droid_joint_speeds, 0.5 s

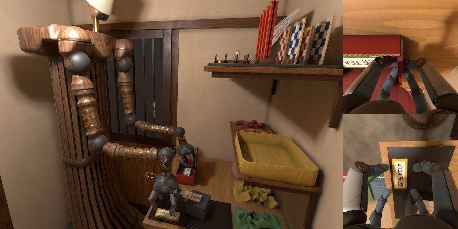R joints 6 6 -2 91 0 -97 -49, 582 -284 906, 0 0 -100, 71 70 0, 96, tips 0 -58 179, 58 0 179, 0 58 179, -58 0 179. L joints -3 0 1 89 -2 -69 -41, 631 234 858, 34 2 -94, -70 67 -24, 17, tips 0 17 180, 20 0 180, 0 -20 180, -19 0 180. Torso joints 644. Base. Camera 815 -1073 1624, -25 93 -26, 97 26 2

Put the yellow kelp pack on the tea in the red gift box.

[0.00, 0.00, 0.00, 0.00, 0.00, 0.00, 0.00, 0.51, 0.000, 0.000, 0.000, 0.000, 0.000, 0.000, 0.000, 0.000, 0.000, 0.000, 0.000, 0.000, 0.00, 0.00, 0.00, 0.00, 0.00, 0.00, 0.00, 1.00, 0.000, -0.048, -0.028, -0.064, 0.001, -0.041, -0.001, 0.058, -0.040, 0.057, 0.000, -0.039, 0.000, 0.000, 0.000, 0.000]
